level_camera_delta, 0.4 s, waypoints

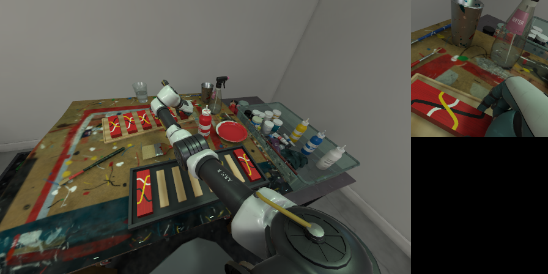R -85 479 686, -19 93 32, 86 0 50, 24, tips 19 20 124, 14 73 125, 6 45 63, -10 42 56, -22 42 51. Base. Head -39 37. Camera 510, 7 69 72, 100 -10 0

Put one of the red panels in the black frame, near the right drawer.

R502423499500498500483t501536488i506466487m500500501r499501500l501499501
